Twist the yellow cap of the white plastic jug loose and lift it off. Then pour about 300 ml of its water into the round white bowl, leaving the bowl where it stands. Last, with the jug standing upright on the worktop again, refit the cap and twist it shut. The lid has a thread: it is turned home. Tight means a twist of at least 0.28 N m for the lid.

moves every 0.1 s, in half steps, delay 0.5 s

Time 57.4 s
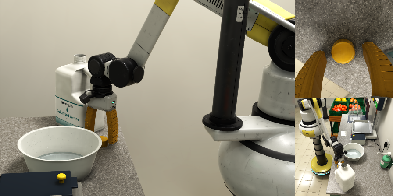C520 R469671602500600500412500547072e521529563

R500500500500500500460
R500500500500500500460
R500502500500500500490
R500502500500500500490
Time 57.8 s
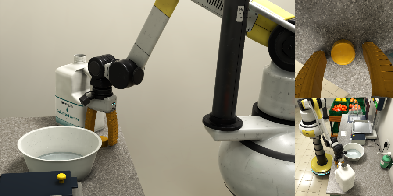C520 R469671602500600500412500547068e521529563

R500502500500500500490
hold
hold
hold
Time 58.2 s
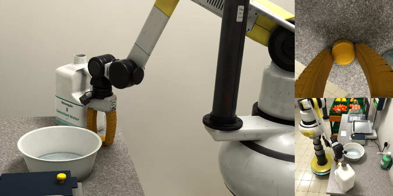C520 R469671602500600500412500547044e521529563

hold
hold
R500488500
R500472500
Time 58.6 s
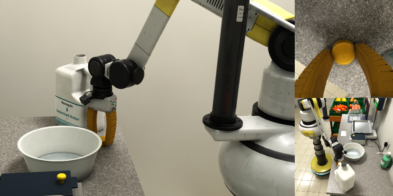C520 R469671602500600499412500547044e521529563

R500444500500498500500
R500418500500496500500
R500398500500494500500
R500384500502492501500
